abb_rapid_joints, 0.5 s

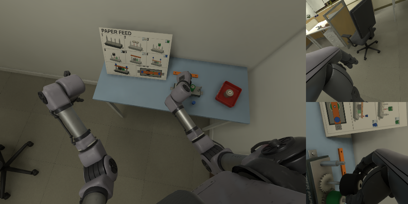R joints -5 0 93 -46 -61 14, 424 -396 120, -15 -60 -79, 97 -24 0, 41, tips 15 17 124, 23 74 125, 5 73 125, -12 43 56, -28 40 51. L joints 29 -9 90 133 106 -104, 578 219 239, 14 0 -99, -3 -100 0, 96, tips 15 12 123, 26 -105 124, 5 -106 125, -16 -106 122, -40 -102 103. Torso joints 582. Base. Camera 205 -27 887, 27 -16 -95, -51 -86 0
T_ROB_R: MoveAbsJ [-5.1,-0.2,93.1,-45.9,-60.8,14.3], vmax, fine, tool0;
T_ROB_R: g_MoveTo 41.4;
T_ROB_R: Set_thumb [15.2,17.1,124.2];
T_ROB_R: Set_index [22.9,74.2,125.2];
T_ROB_R: Set_middle [5.0,72.9,125.2];
T_ROB_R: Set_ring [-11.8,43.0,56.1];
T_ROB_R: Set_little [-27.7,39.8,51.0];
T_ROB_L: MoveAbsJ [28.7,-8.9,90.2,132.8,105.6,-104.5], vmax, fine, tool0;
T_ROB_L: g_MoveTo 96.0;
T_ROB_L: Set_thumb [15.0,12.0,123.1];
T_ROB_L: Set_index [25.9,-105.4,124.4];
T_ROB_L: Set_middle [5.0,-106.2,125.3];
T_ROB_L: Set_ring [-16.1,-106.4,121.7];
T_ROB_L: Set_little [-39.7,-102.0,103.2];
Set_torso [582.4];
Set_base [0.0,0.0,0.0];

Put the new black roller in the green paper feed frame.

T_ROB_R: MoveAbsJ [-4.8,0.3,92.9,-43.1,-61.4,13.5], vmax, fine, tool0;
T_ROB_R: g_MoveTo 26.7;
T_ROB_R: Set_thumb [16.1,35.2,120.5];
T_ROB_R: Set_index [22.0,64.8,123.5];
T_ROB_R: Set_middle [5.0,64.3,122.8];
T_ROB_R: Set_ring [-11.7,43.1,56.2];
T_ROB_R: Set_little [-27.5,39.9,51.0];
Set_base [0.1,0.0,0.0];
